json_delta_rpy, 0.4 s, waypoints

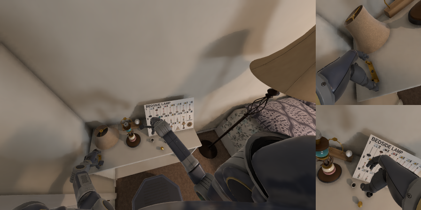R 457 -60 224, 4 20 -98, 98 -18 0, 58, tips 15 10 124, 24 83 126, 6 83 125, -10 40 66, -22 40 59. L 394 376 23, 0 0 -100, -100 -10 0, 96, tips 15 10 124, 24 -103 125, 6 -104 125, -10 -40 66, -21 -39 60. Base. Camera 107 -17 902, 62 -15 -77, -23 -97 0

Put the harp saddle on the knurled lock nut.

{"right": {"position": {"x": 0.3, "y": 0.0, "z": -0.1}, "thumb": {"thumb_x": 0.1, "thumb_y": 0.1, "thumb_z": 0.0}, "index": {"index_x": 0.0, "index_y": -0.2, "index_z": 0.0}, "middle": {"middle_x": 0.0, "middle_y": -0.1, "middle_z": 0.0}, "ring": {"ring_x": 0.0, "ring_y": -0.1, "ring_z": -0.8}, "little": {"little_x": 0.2, "little_y": -0.2, "little_z": -0.5}}, "left": {"position": {"x": -2.9, "y": -2.3, "z": 0.4}, "rotation": {"roll": 0.0, "pitch": 0.0, "yaw": 0.5}, "thumb": {"thumb_x": -0.2, "thumb_y": 0.3, "thumb_z": 0.6}, "index": {"index_x": -0.1, "index_y": -0.1, "index_z": 0.0}, "middle": {"middle_x": 0.0, "middle_y": -0.2, "middle_z": 0.0}, "ring": {"ring_x": -0.1, "ring_y": -0.2, "ring_z": -0.3}, "little": {"little_x": 0.5, "little_y": -0.1, "little_z": -0.4}}, "base": {"forward": 0.2, "left": -0.1, "turn_left": 0.0}}
